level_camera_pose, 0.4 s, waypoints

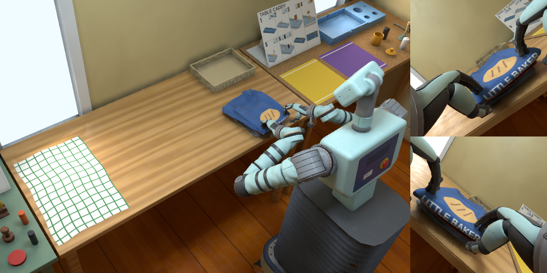R 470 1424 1469, -40 90 17, -61 -39 69, 35, tips 12 16 105, 18 63 105, 3 63 105. L 368 1425 1375, -10 91 39, 61 37 -70, 35, tips 13 -15 105, 18 -63 105, 4 -63 105. Base. Camera 1491, 4 73 68, 100 -6 0
R618856617460590517439461569035t500500500i500500500m500500500 L592856594490591539561537430035t500500500i500500500m500500500 B500500500

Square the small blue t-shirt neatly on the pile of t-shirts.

R617842619471596503436478573035i500501500 L591843595501596529564521427035
